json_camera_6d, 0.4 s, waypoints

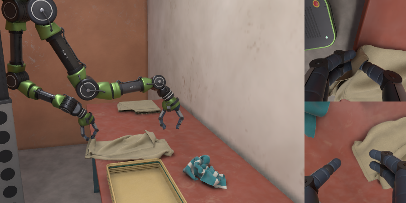R 95 124 1601, 0 96 28, -99 -2 10, 50, tips 0 -34 146, 12 33 147, -12 33 147. L -347 210 1782, 19 95 27, 91 -27 32, 0, tips 0 5 142, 12 -8 145, -12 -8 145. Base. Camera 1539, 0 -96 -28
{"right": {"position": [0.095, 0.124, 1.601], "rotation": [-0.104, 0.275, -0.956, -0.995, -0.024, 0.101], "gripper": 0.050, "thumb": [0.000, -0.034, 0.146], "index": [0.012, 0.033, 0.147], "middle": [-0.012, 0.033, 0.147]}, "left": {"position": [-0.347, 0.210, 1.782], "rotation": [-0.376, -0.181, 0.909, 0.907, -0.271, 0.322], "gripper": 0.000, "thumb": [0.000, 0.005, 0.142], "index": [0.012, -0.008, 0.145], "middle": [-0.012, -0.008, 0.145]}, "base": [0.000, 0.000, 0.000]}

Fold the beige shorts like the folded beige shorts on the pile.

{"right": {"position": [0.095, 0.134, 1.603], "rotation": [-0.103, 0.275, -0.956, -0.995, -0.025, 0.100], "gripper": 0.051, "thumb": [0.000, -0.035, 0.146], "index": [0.012, 0.033, 0.147], "middle": [-0.012, 0.033, 0.147]}, "left": {"position": [-0.347, 0.210, 1.782], "rotation": [-0.376, -0.180, 0.909, 0.907, -0.271, 0.322], "gripper": 0.000, "thumb": [0.000, -0.009, 0.134], "index": [0.012, 0.005, 0.139], "middle": [-0.012, 0.005, 0.139]}, "base": [0.000, 0.000, 0.001]}
